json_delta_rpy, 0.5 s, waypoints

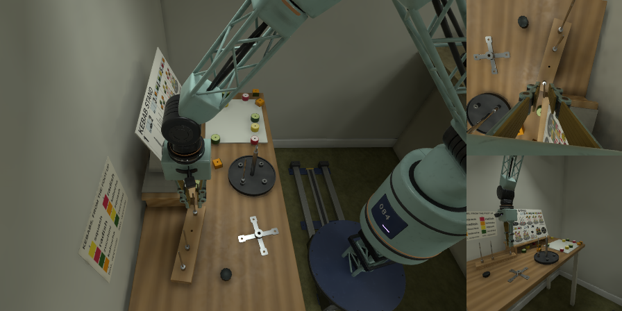R 787 -166 116, -1 1 -100, 97 -23 -1, 24. Base. Camera 821 286 874, -20 -61 -77, -96 26 5

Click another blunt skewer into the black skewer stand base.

{"arm": {"position": {"x": 0.4, "y": -0.1, "z": -49.4}, "rotation": {"roll": -0.1, "pitch": -0.5, "yaw": 0.0}}, "base": {"forward": 0.1, "left": 0.1, "turn_left": 0.0}}
